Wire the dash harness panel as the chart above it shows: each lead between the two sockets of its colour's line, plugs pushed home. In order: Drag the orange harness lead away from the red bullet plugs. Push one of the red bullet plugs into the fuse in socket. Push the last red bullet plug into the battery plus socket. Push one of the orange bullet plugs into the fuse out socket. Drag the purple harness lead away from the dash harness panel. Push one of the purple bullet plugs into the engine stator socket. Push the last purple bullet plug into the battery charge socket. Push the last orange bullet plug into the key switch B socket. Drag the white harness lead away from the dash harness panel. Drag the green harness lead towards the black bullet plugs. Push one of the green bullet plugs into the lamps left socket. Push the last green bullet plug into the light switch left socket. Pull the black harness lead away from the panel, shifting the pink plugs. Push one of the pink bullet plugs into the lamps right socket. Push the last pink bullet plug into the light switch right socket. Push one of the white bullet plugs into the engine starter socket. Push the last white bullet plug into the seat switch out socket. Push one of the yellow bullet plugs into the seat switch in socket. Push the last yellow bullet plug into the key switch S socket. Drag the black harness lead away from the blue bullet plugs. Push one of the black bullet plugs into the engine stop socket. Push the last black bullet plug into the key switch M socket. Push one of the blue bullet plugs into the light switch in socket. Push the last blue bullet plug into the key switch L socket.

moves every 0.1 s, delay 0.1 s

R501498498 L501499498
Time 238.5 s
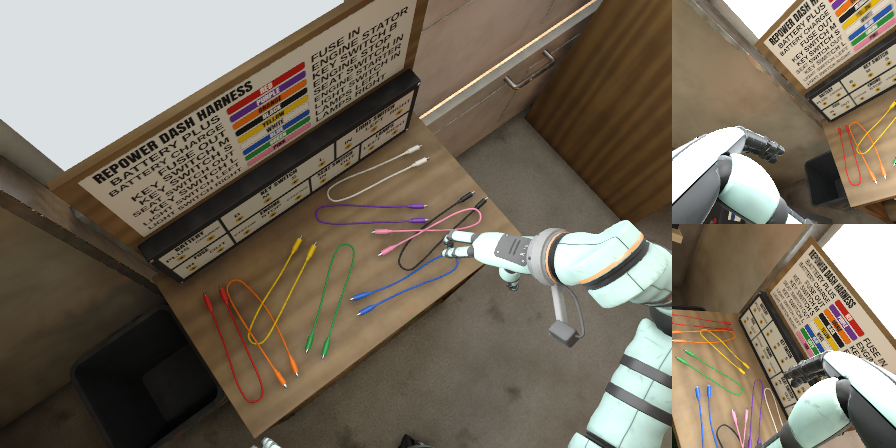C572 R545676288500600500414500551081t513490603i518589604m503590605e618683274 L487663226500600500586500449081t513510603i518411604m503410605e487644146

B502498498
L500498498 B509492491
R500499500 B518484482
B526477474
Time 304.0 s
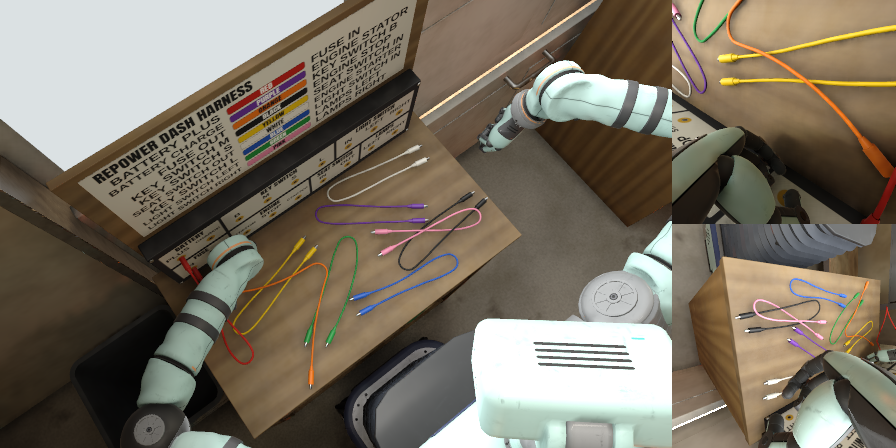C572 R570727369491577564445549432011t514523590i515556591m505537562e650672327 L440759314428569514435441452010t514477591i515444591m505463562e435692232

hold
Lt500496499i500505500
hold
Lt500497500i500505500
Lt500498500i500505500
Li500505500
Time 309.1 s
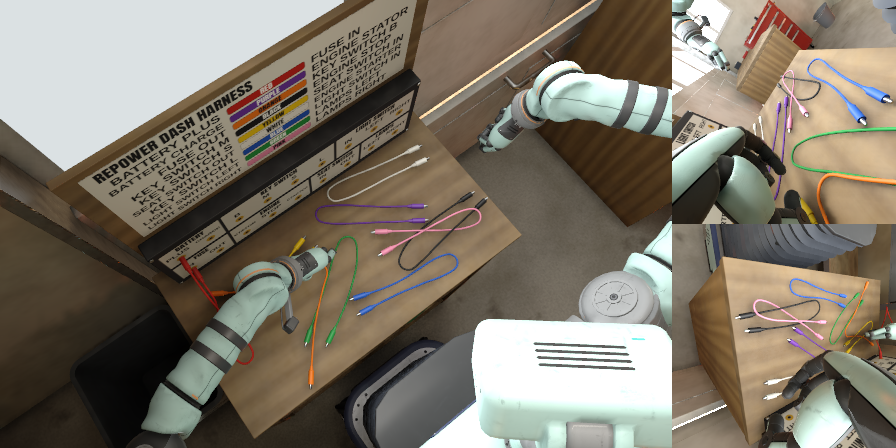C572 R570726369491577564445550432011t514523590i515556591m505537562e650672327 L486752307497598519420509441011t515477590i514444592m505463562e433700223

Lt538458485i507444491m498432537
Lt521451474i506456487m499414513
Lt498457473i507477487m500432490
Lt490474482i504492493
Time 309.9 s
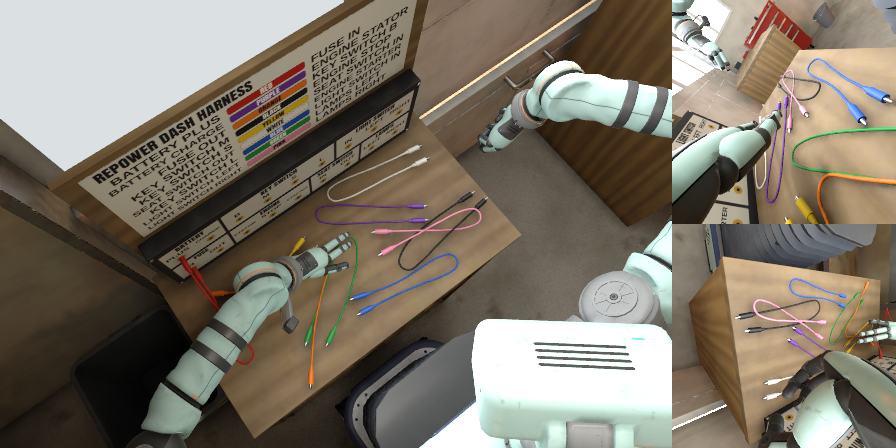C572 R570726369491577564445549432011t514523590i515556591m505537562e650672327 L486752307497598519420509441020t549415564i520387589m503379593e433700223

Lt475538502i498559507m502567463
Lt475533495i500536498m502533461
Lt484521495i501517496
Li500505499m500501493
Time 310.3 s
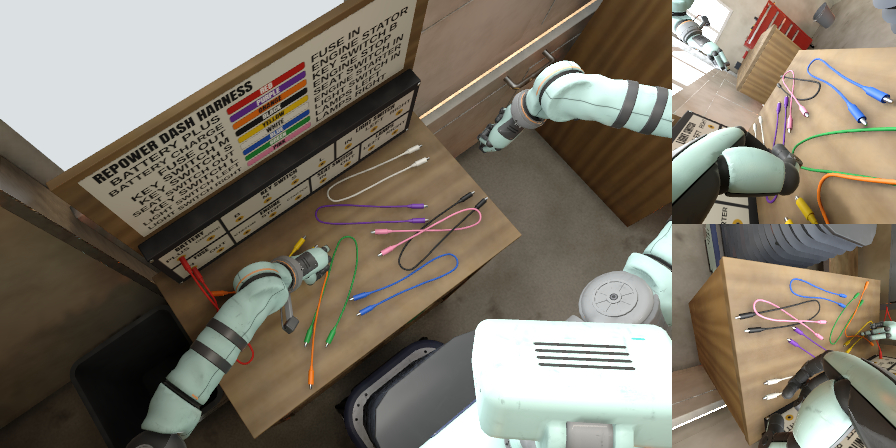C572 R570726369491577564445549432011t514523590i515556591m505537562e650672327 L486752307497598519420509441000t527452572i514454606m505462570e433700223

Lt497503499m500501497
L500503498t497502499
L499512498t499501499i500501500m500500499
L498520498t499501499
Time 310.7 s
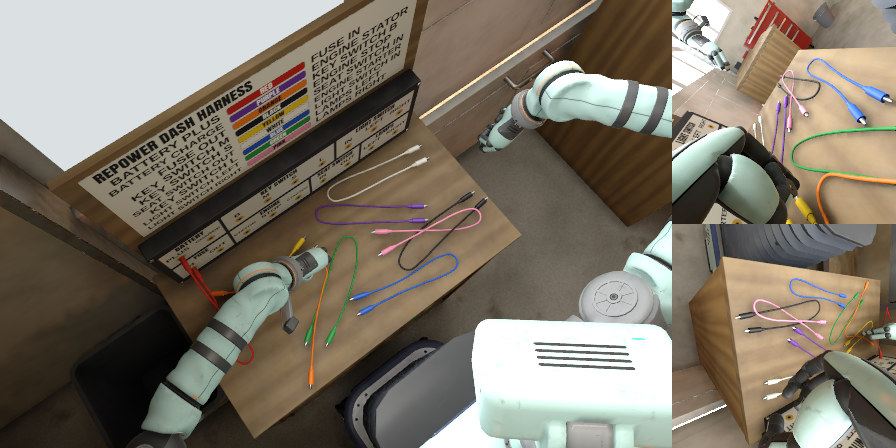C572 R570726369491577564445549432011t514523590i515556591m505537562e650672327 L486753307497598519420509441000t519462568i514459605m505464563e433701223

L498525498
L500522498
L500513498
L501505499
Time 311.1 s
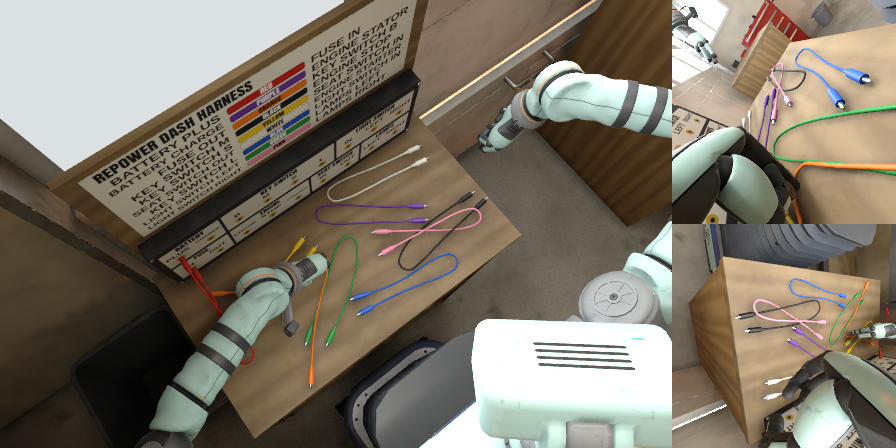C572 R570727369491577564446549432011t514523590i515556591m505537562e650672328 L485763307497598519420509441000t518463568i514460605m505463562e434707223

L502501500
L503499502
L505498504
L508498505
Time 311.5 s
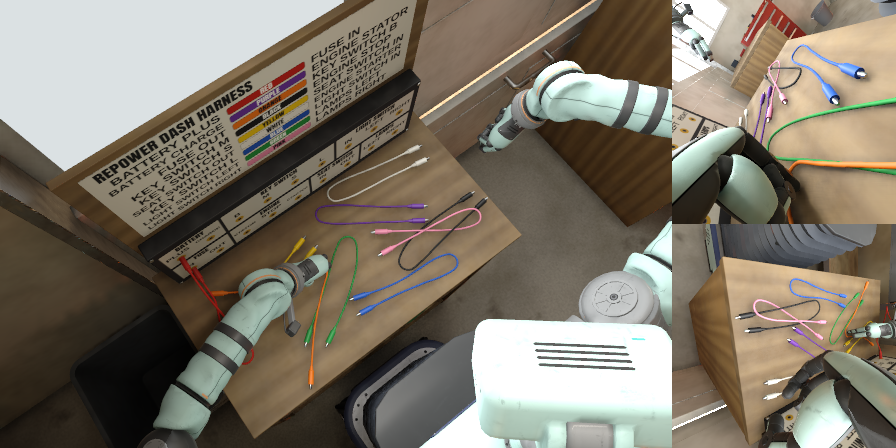C572 R570726369491577564445550432011t514523590i515556591m505537562e650672327 L486765307497598519420509441000t518463568i514460605m505463562e435708224

L509499507
L509499507
L510498507
L510498507
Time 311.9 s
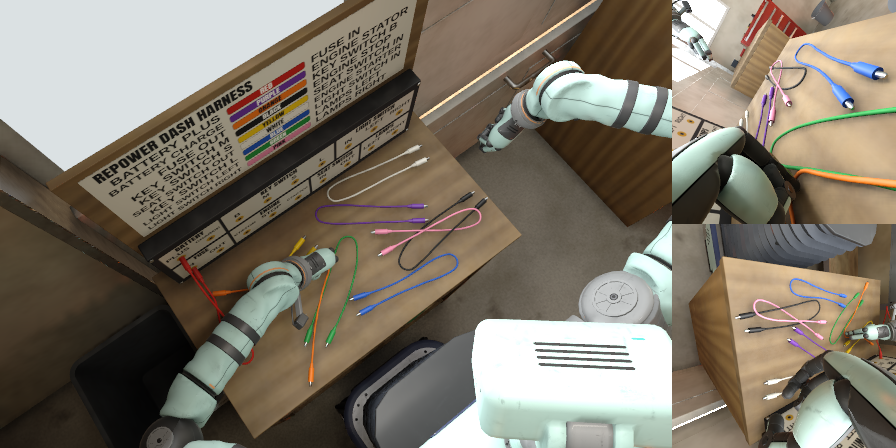C572 R570727369491577564445550432011t514523590i515556591m505537562e650672328 L489765311497598519420509441000t518463568i515460604m505463562e436709228

L509499507
L506497505
L503495501
L500488498
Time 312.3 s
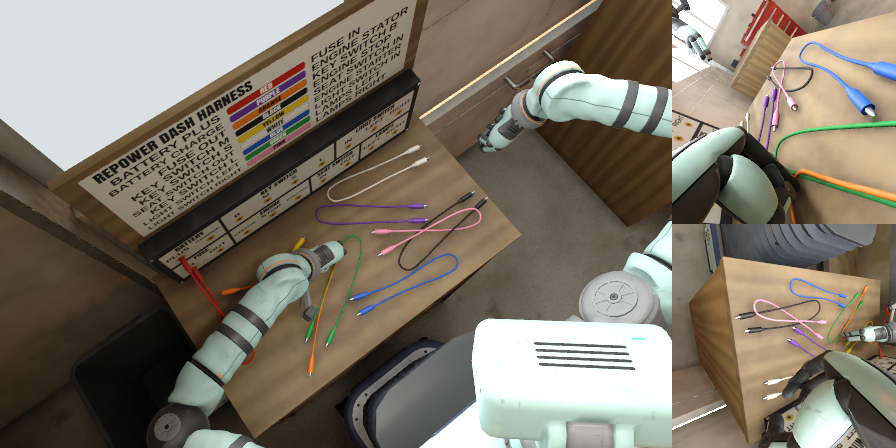C572 R570727369491577564445549432011t514523590i515556591m505537562e650672327 L493765314497598519420509441000t518463568i515460604m505463562e438710232

L499478497e496484500
L499469498
L500463498500501500500
L500470498
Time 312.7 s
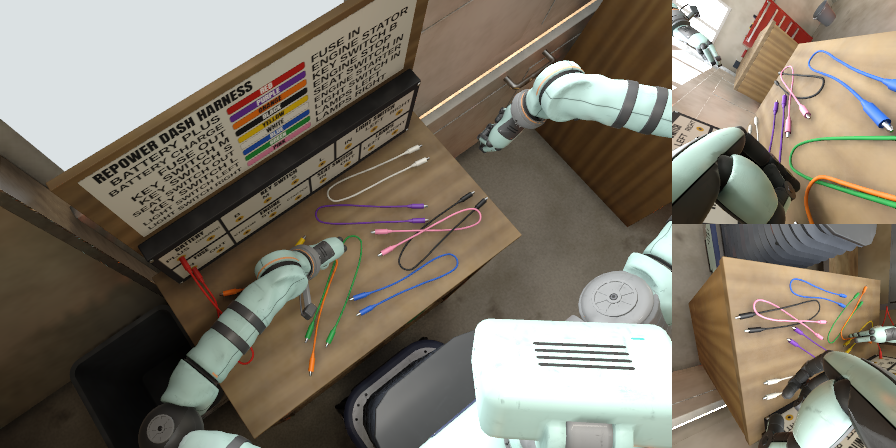C572 R570726369491577564445550432011t514523590i515556591m505537562e650672327 L493758314497598519420509441000t518463568i514460604m505463562e437703232

L500485499
hold
hold
hold
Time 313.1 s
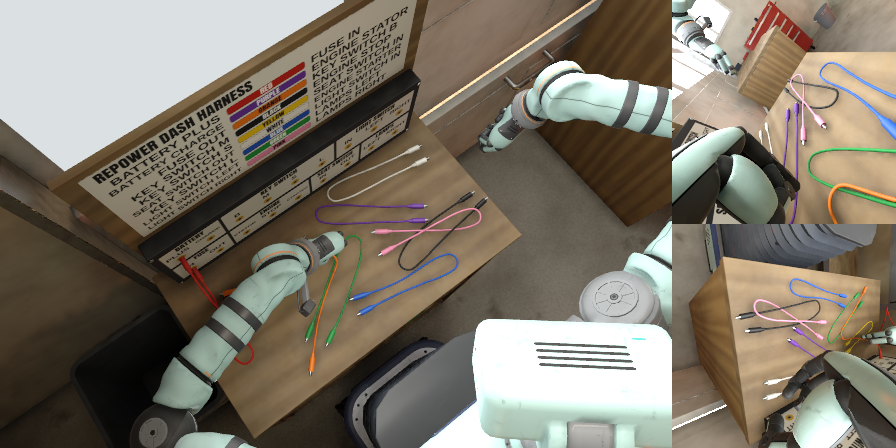C572 R570727369491577564445549432011t514523590i515556591m505537562e650672327 L493749314497598519419509441000t518463568i514460604m505463562e436699232

hold
hold
Lt499500506i499492502
Lt498507524i498476504
Lt496527536i497464502
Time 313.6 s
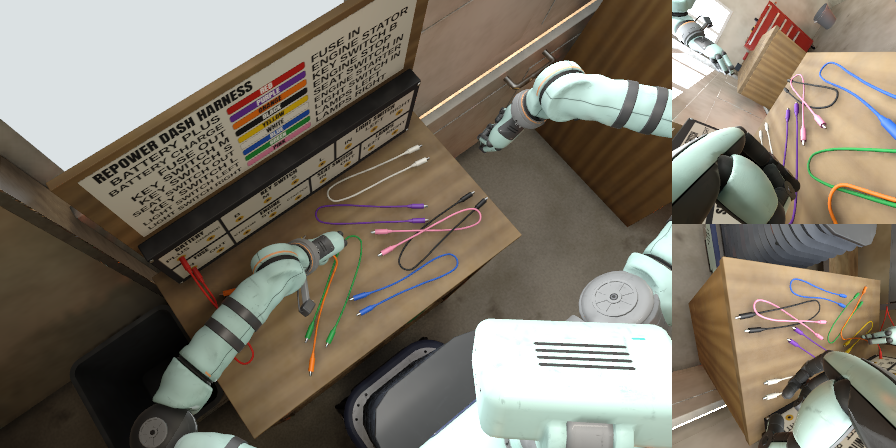C572 R570726369491577564445549432011t514523590i515556591m505537562e650672327 L493749314497598519419509441000t518463568i514459605m505463562e436699232

Lt496542530i499458498
Lt497542514i500470496
Lt499525502
Lt499512498
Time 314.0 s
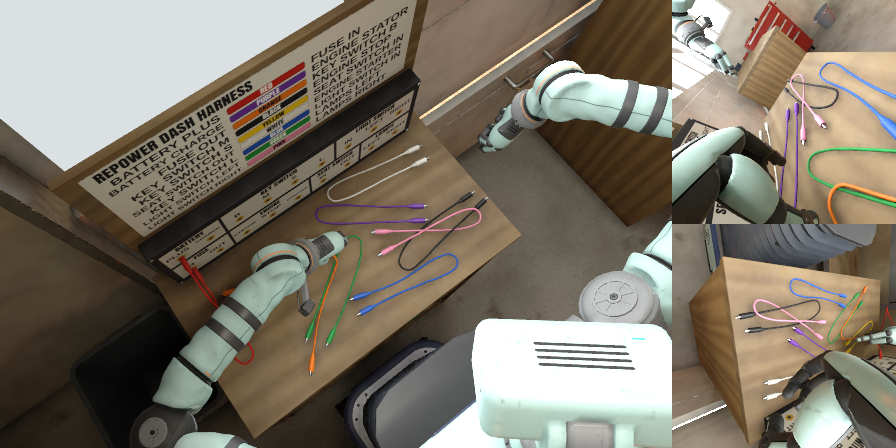C572 R570727369491577564445549432011t514523590i515556591m505537562e650672327 L493749314497598519419509441045t513498606i512418606m505463562e436699232

hold
hold
hold
L497498497500498499500t500497501i500507502
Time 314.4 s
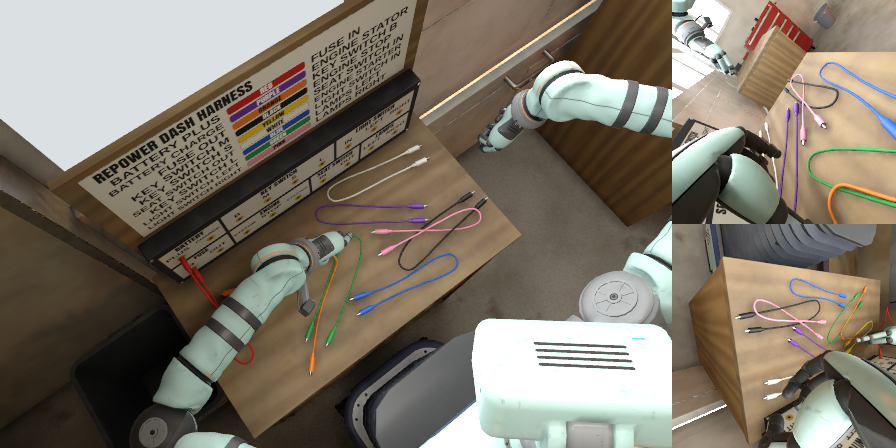C572 R570727369491577564445549432011t514523590i515556591m505537562e650672327 L493749314497598519419509441060t513510603i513411604m505463562e436699232

L492497496500495499500t500492501i500513496
L484499493499491499500t500489497i500515490
L476501491499488500500t500488491i500512486
L470501489501484503500t500489487i500509490
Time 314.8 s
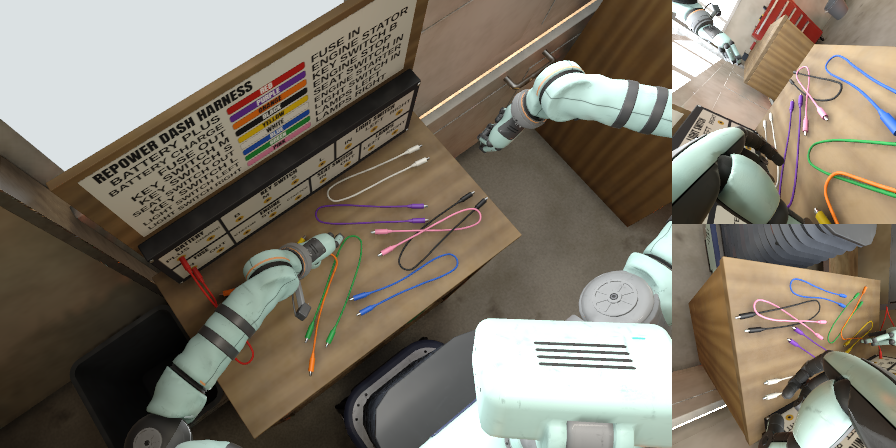C572 R570727369491577563445549432011t514523590i515556591m505537562e650672327 L488749312496598518426509433043t513500604i513427598m505463562e435698229

L467501488502481506500t500491489i501510496
L467502487502480508500t501489493i502510499
L468502488502480510500t501489497i501511500
L470502489501480511500t501490499i501505500
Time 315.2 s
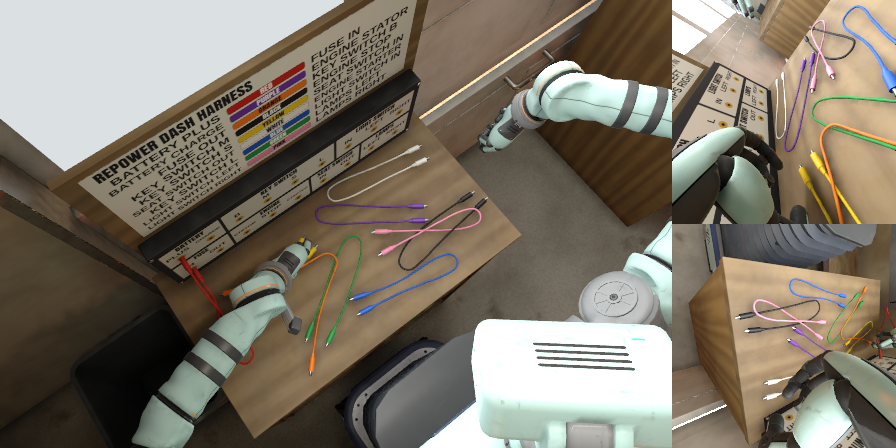C572 R570726369491577564445549432011t514523590i515556591m505537562e650672327 L473750307482597517447505415024t513488591i514439592m505463562e432696219

L470502489501479512500i500501500
L470501489501478513500t500500499i501502499m500500499
L471501489500478513500t500504500i500502500m500501500
L471502489500477513500t500499500m500500501
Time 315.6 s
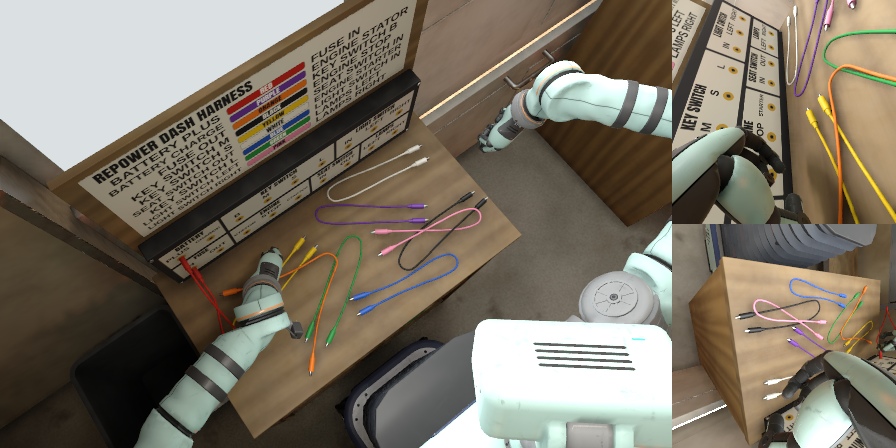C572 R570726369491577564445549432011t514523590i515556591m505537562e650672328 L459751303461591509477500403016t514481590i515443591m505463562e431697214

L473502490500477513500t500497500m500500501
L475502491500478512500t500496500
L478505492500479510500t500500499i500501500
L484512494500483508500t500498499i500504498m500500499
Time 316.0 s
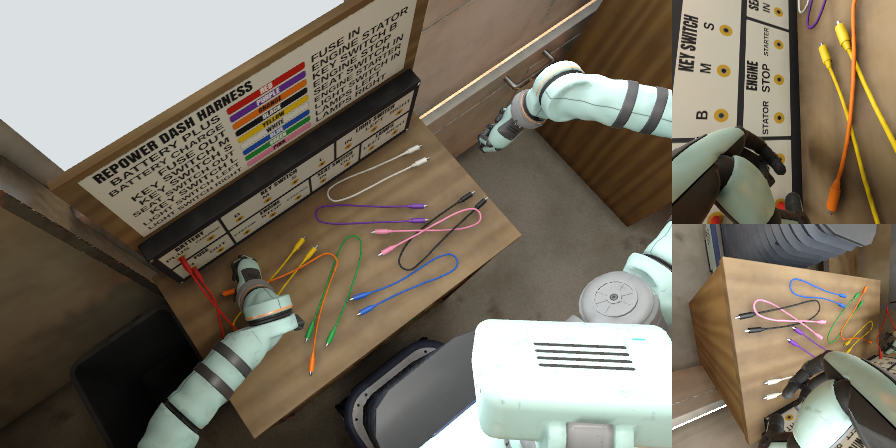C572 R570726369491577564446550432011t514523590i515556591m505537562e650672328 L446753298445583493511499401013t514479590i514444592m505463563e431699216

L490518495500488505500t500499500i500501500
L495517497500494503500t500497500i500502499
L499511498i500498501m500500501
L500505498m500500501
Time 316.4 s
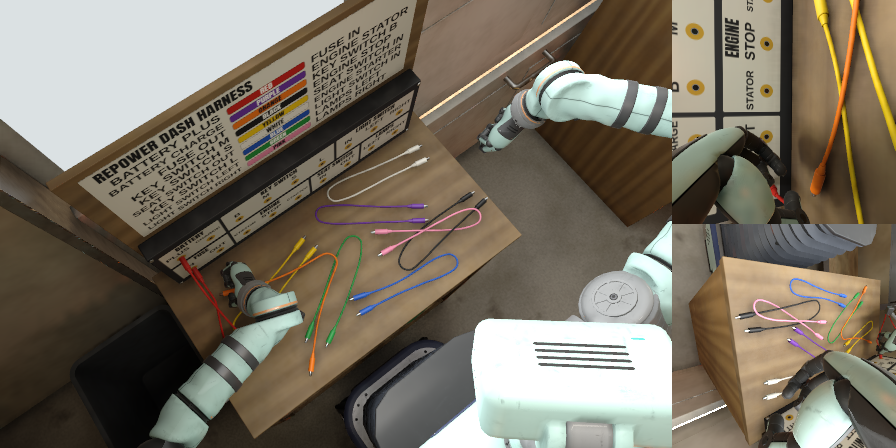C572 R570727369491577564446550432011t514523590i515556591m505537562e650672328 L442760297442580485525501403010t514478590i515446591m505464562e433705220

hold
hold
hold
L501503500501500500500
L501508500503500500500e501504501
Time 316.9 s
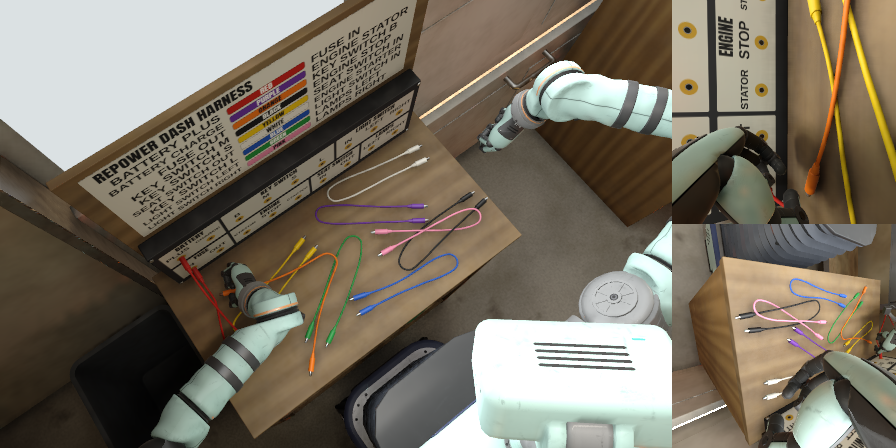C572 R570726369491577564445550432011t514523590i515556591m505537562e650672327 L442761296441580485525501403010t514476590i515444592m505464563e433706220

L500511500
L500512499
L500510499
L500506499
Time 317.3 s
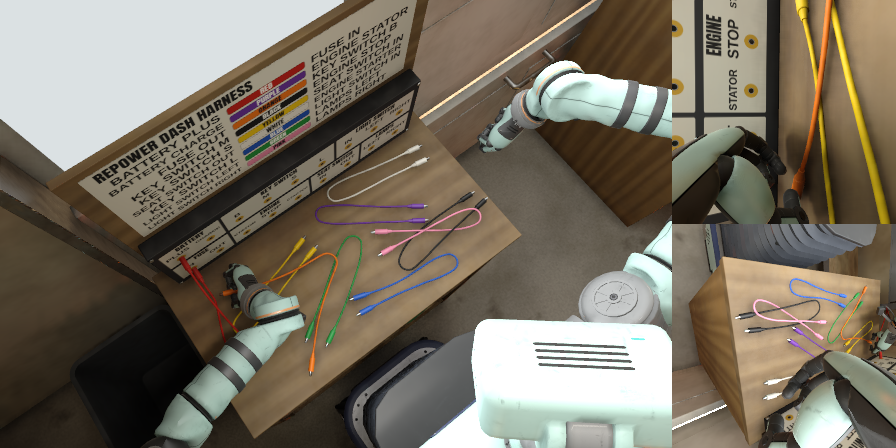C572 R570726369491577564445549432011t514523590i515556591m505537562e650672327 L442766297441580487525503403010t514476590i515444592m505464563e434709220

L500503499
L500502499
hold
Lt501501501
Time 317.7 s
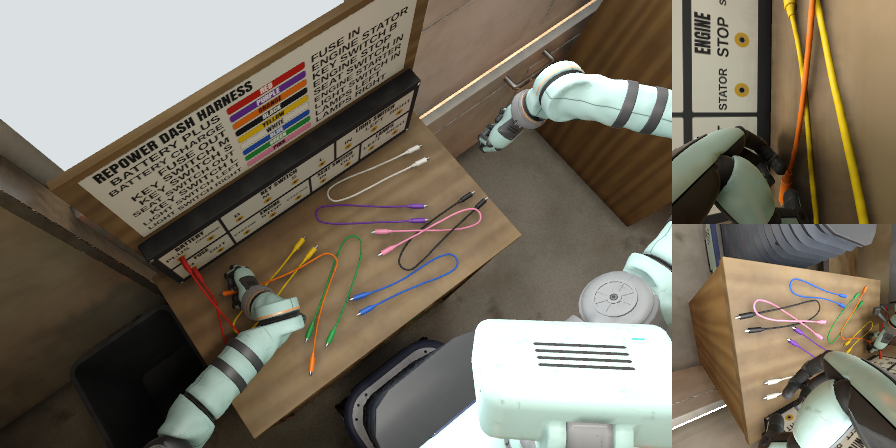C572 R570726369491577564445550432011t514523590i515556591m505537562e650672327 L442768297441580487525503403010t514476590i515444592m505464563e434710220

hold
hold
Lt501496501i500505500
hold
L500501498
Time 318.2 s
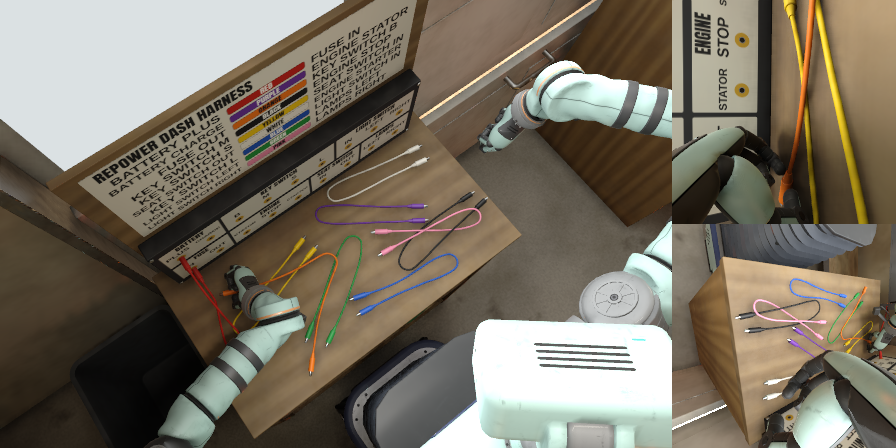C572 R570726369491577564445549432011t514523590i515556591m505537562e650672328 L442768297441580487525503403008t514475590i515446592m505464563e434710220

Lt501497500i501505500
Li501505500
Li501505500
Lt501498500i501505500
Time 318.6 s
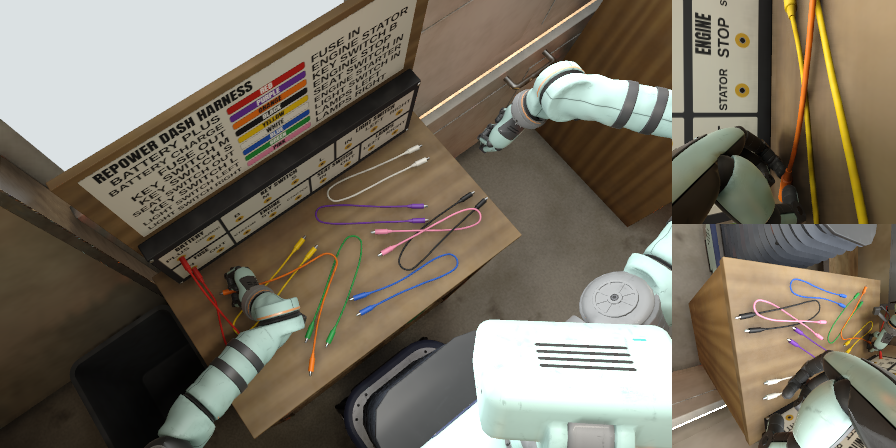C572 R570727369491577564445549432011t514523590i515556591m505537562e650672328 L442768297441580487525503403003t514472590i515450592m505464563e434710220

Lt501501499i500501499
Lt501498498i501503498m500500498
Lt501495497i501505497m500500497
Li501506497
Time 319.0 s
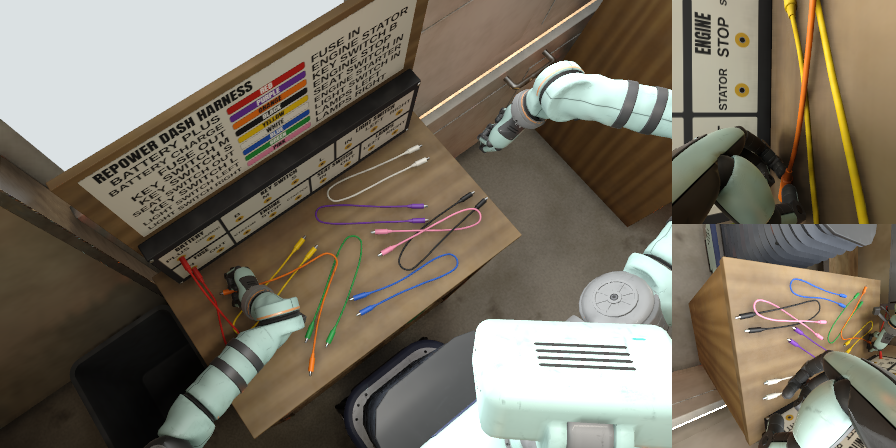C572 R570727369491577564445549432011t514523590i515556591m505537562e650672328 L442768297441580487525503403002t514472589i516451591m505464562e434710220

Lt501495498m500500497
Li501506498m500500497
hold
Lm500500497
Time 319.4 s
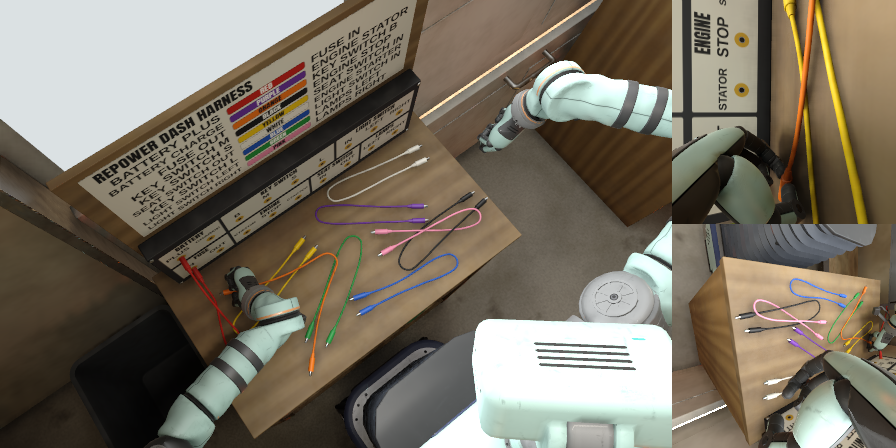C572 R570727369491577564445549432011t514523590i515556591m505537562e650672328 L442768297441580487525503403001t514471589i516452591m505463558e434710220

Lt501495498
hold
Lm500500498
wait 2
L500496498500501500500t501490496i501510495m500499499
L501490498t502485492i503515491
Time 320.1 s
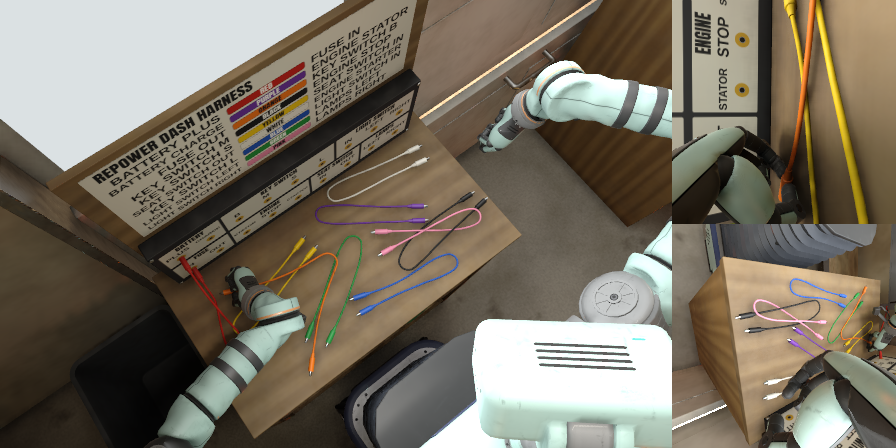C572 R570727369491577564445549432011t514523590i515556591m505537562e650672328 L442768297441580487525503403001t515471589i516452591m505463554e434710220

L500479499499501500500t502486493i503514492m500499499
L501471499498504500500t501489495i502510494m500499499
L502472500495510498500t501492497i502508496
L503477501491516497500
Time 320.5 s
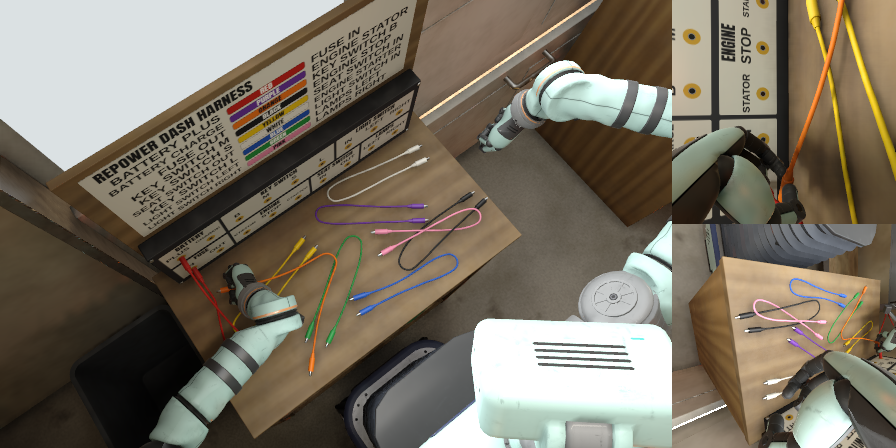C572 R570726369491577564445549432011t514523590i515556591m505537562e650672327 L442759297441580489520501402002t515471590i515452591m505462553e433706219

L503486500489520498500t501491496i502509495e496476494
L503493500489521498500t501489494i501511493
L504496501489520499500t502488493i501512492
L504498500489520500500t502486492i500514491
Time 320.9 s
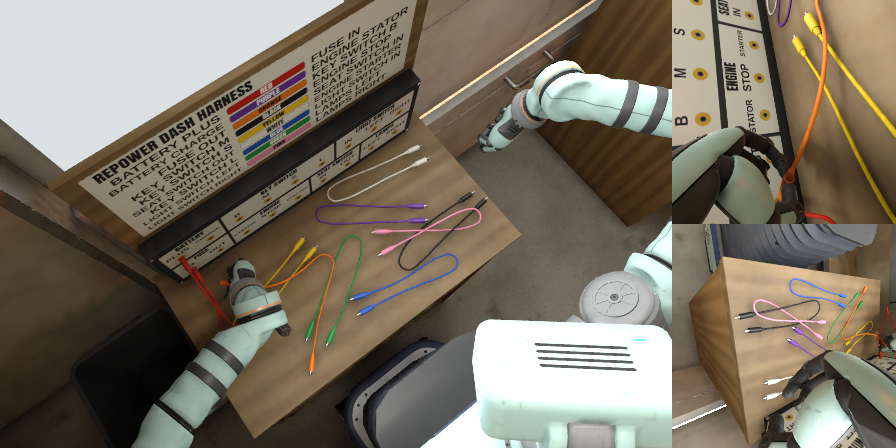C572 R570726369491577564446550432011t514523590i515556591m505537562e650672328 L444754298441580493490484402001t514471590i517453592m505462553e431696216

L504498500489521500500t502490495i501510494
L504499501489521501500t501492496i502508495
L504499501489521503500t501493497i501507496
L504500500488521504500
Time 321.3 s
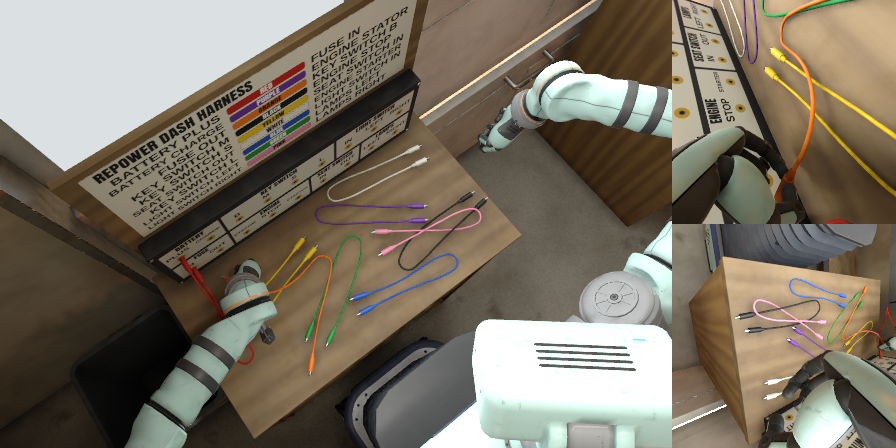C572 R570726369491577564446550432011t514523590i515556591m505537562e650672328 L445754299438578499461468414001t515471590i517453592m505462553e431692216

L504501500488522505500
L504503501489522506500
L502507504491521507500
L498510508492519507500
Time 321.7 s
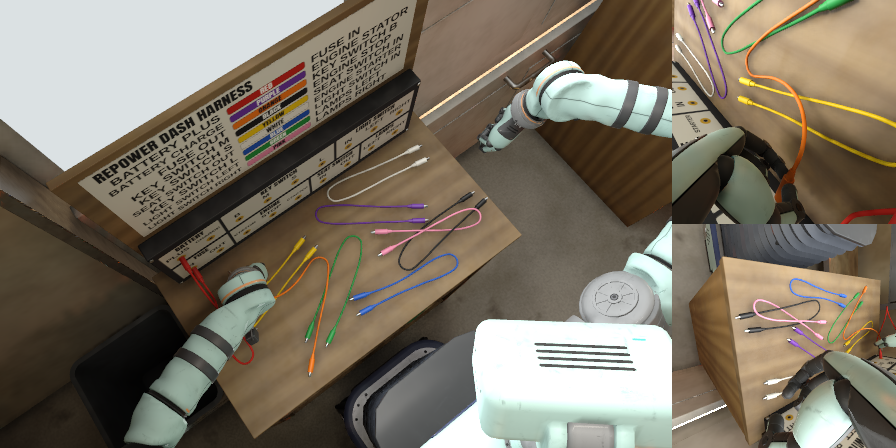C572 R570726369491577564445550432011t514523590i515556591m505537562e650672328 L447755300432573508439450438001t515471590i516453592m505462553e432690220

L493509513495512505500t501492496i501508495
L489507516498506502500t501490495i501510494
L490504513t502488494i502511493
L494502508t502487493i501513491
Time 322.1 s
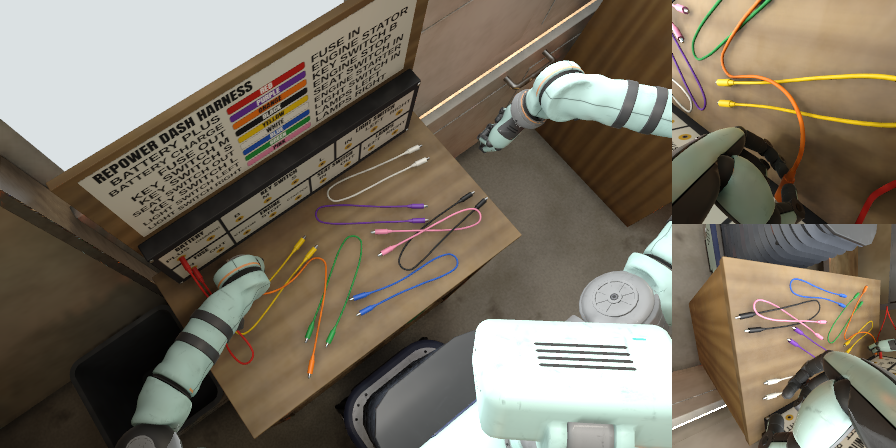C572 R570727369491577564446550432011t514523590i515556591m505537562e650672328 L443759307430570514433443452001t514471590i518453592m505462553e433692225

L497500503t502488494i500512492
L500499500500500501500t502492497i502508496
Lt502493497i501507496
L500498498
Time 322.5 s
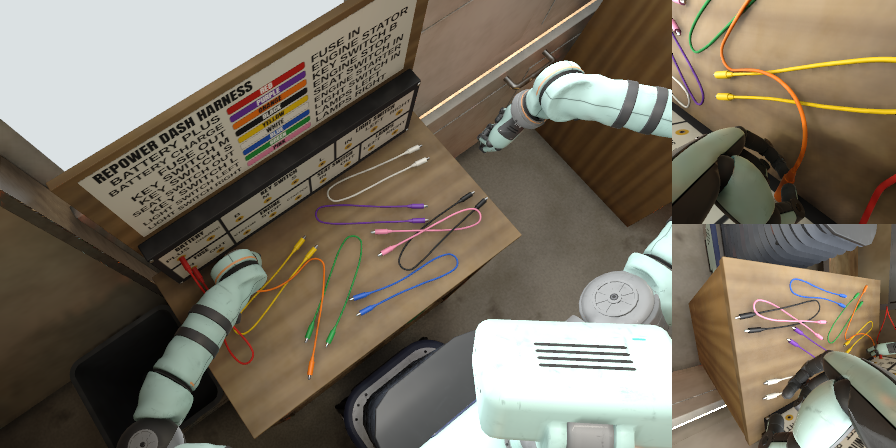C572 R570726369491577564445550432011t514523590i515556591m505537562e650672327 L442760308430570514434443452001t514471590i517453592m505462553e434693227

hold
hold
L499497503499494498500
L498495506497489497500
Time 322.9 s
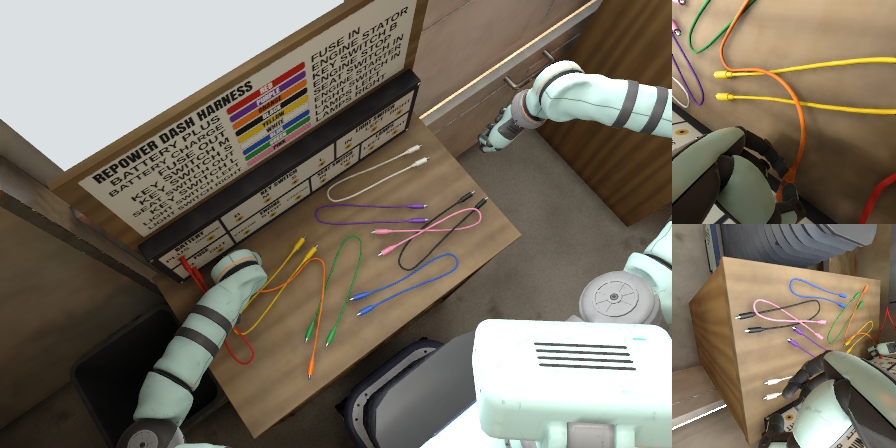C572 R570726369491577564445550432011t514523590i515556591m505537562e650672327 L442760308430570513434443451001t515471590i517453592m505462553e434693227

L497496505497492498500
L498498504499497500500
L497498502
L498498502
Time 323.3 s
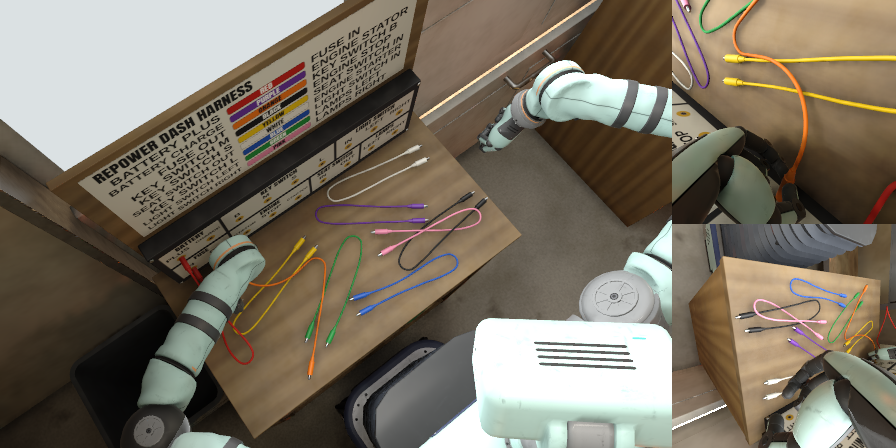C572 R570727369491577563445549432011t514523590i515556591m505537562e650672327 L441759311430572504438442447001t515471590i517453592m505462553e435692232

L498499502
L498499502
Lt501492497i500509495
Lt501490495i501510493
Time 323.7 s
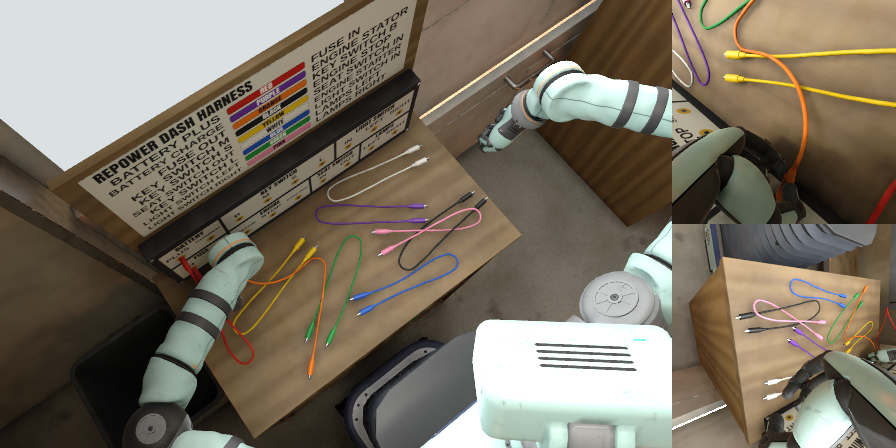C572 R570726369491577564445550432011t514523590i515556591m505537562e650672327 L440759312430572504438442447001t515471590i517453592m505462553e436693232

Lt502489494i502512492
Lt502487493i503513491
Lt502485492i503515489
L496498500t502484491i504516488
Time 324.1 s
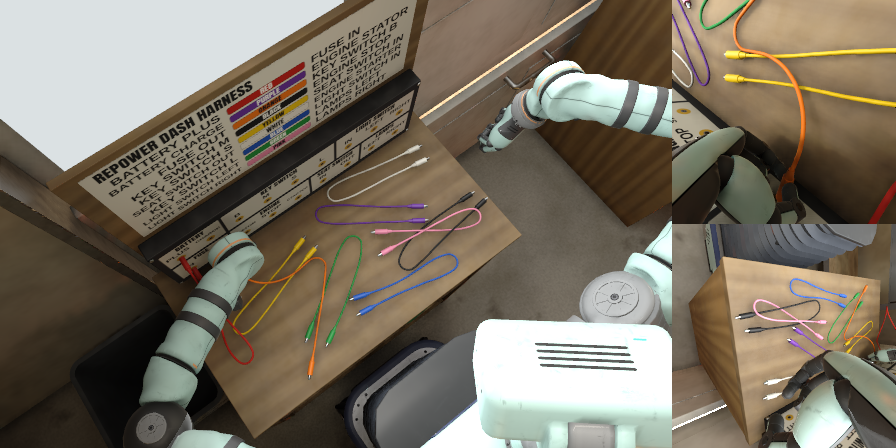C572 R570726369491577564445549432011t514523590i515556591m505537562e650672328 L440759312430572504438442447001t515471590i515452592m505462553e436693233

L495498501
L494498501
L494497502
L493497503
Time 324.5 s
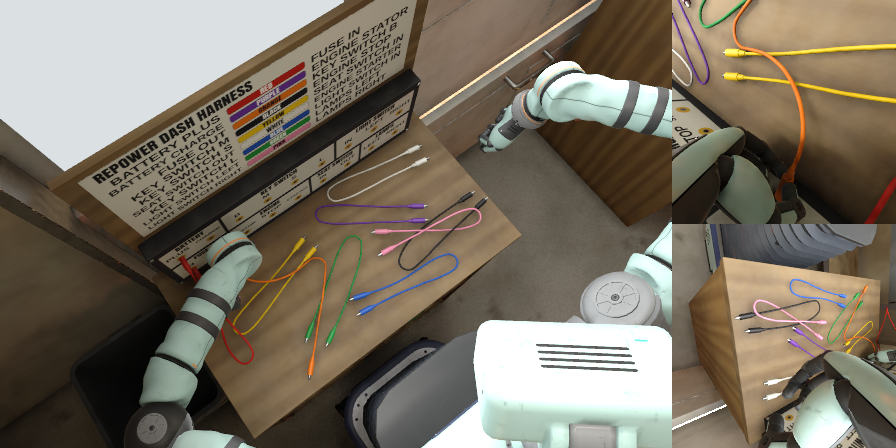C572 R570726369491577564445549432011t514523590i515556591m505537562e650672328 L440759312430572504438442447001t515470589i516452592m505462553e436693233

L493497504
L494497504
L493497505
hold
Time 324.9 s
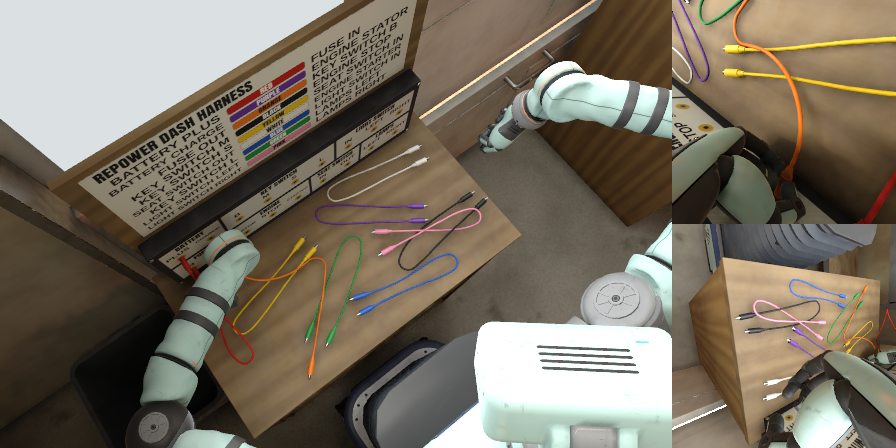C572 R570726369491577564445550432011t514523590i515556591m505537562e649672328 L438759313430572504438442447000t516470588i516452592m505462553e436693233

hold
hold
R496499498499501500500 L498496500t500492497i501509495
R491501496498502501500 L499496498t500501500i500501500
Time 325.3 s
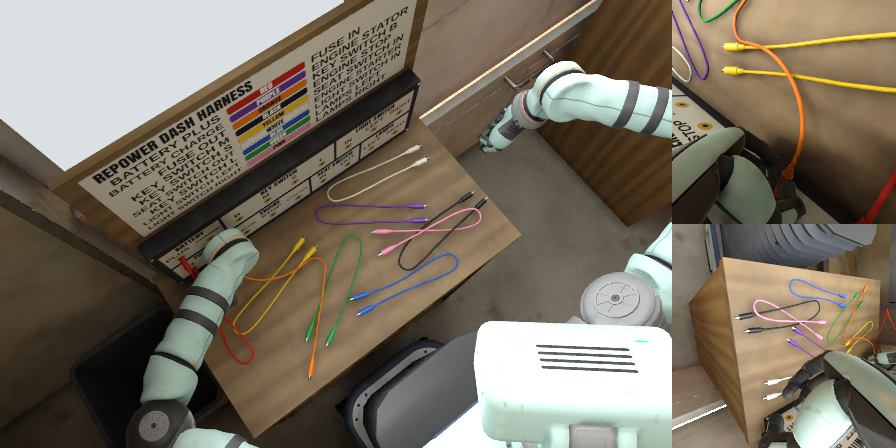C572 R570726369491577564445550432011t514523590i515556591m505537562e650672328 L438759313430572504438442447000t516469588i516452592m505462553e436694234

R483504493497504502500 Li500499500
R474507489495506503500 L499497499t500502500
R464510486494509504500 L502494497t500502500i500499499
R457513484492511504500 L507490495t500503501i500498499
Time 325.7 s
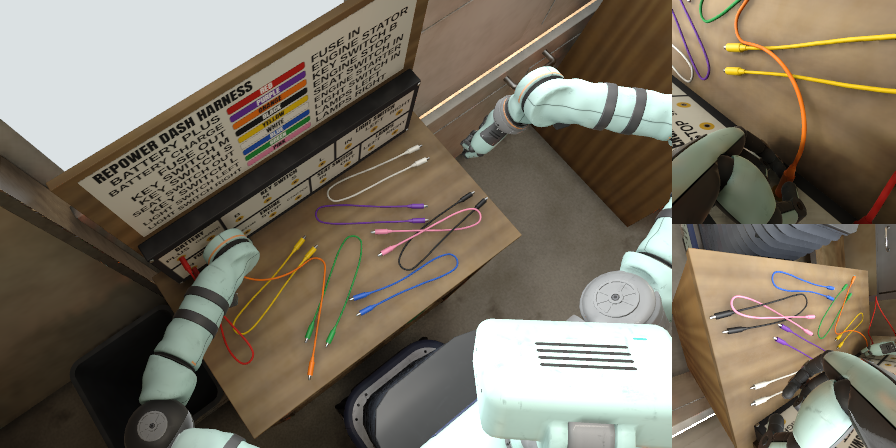C572 R561730366493580559439543434011t514523590i515556591m505537562e646677332 L439759313430571504438442447003t516471589i515450592m505462553e436693233

R454514482491512505500 L513481492t500505502i500494499m500501503
R454515482492514505500 L516471489500501499500t499504501m500502506
R454515482492514505500 L513457485500502499500i500497500m500502506
R453514482492514505500 L507445482500502499500t499502500m500501506
